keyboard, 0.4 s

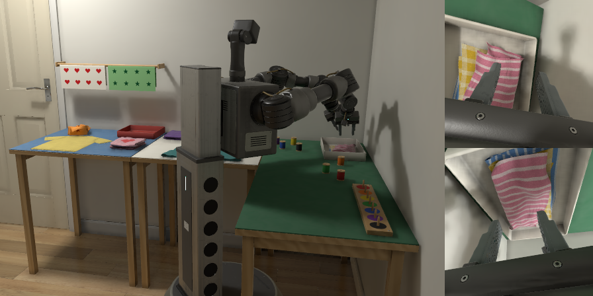R 626 441 2046, 19 87 47, -97 10 21, 50. L 654 442 2224, 52 80 29, 85 -46 -26, 49. Base. Camera 1332, 0 25 97, 100 -1 0

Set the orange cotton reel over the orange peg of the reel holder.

R> a9 r9 w2 L> a8 r8 w2 j1
